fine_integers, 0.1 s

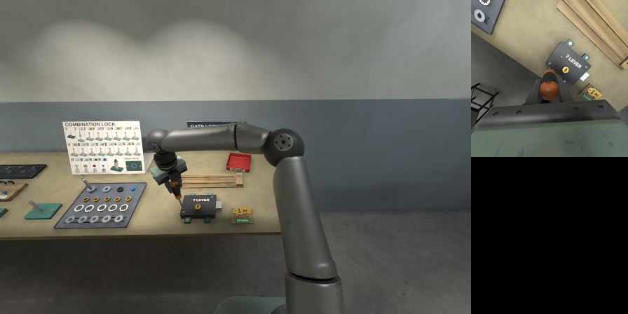R 457 392 215, 2 3 -100, 69 -73 -1, 31. Camera 17 151 749, 76 1 -65, 1 -100 0
45659,39197,21454,-29012,-11528,-529,3108

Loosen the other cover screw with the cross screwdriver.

45581,39323,21467,-31029,-4137,-596,2268
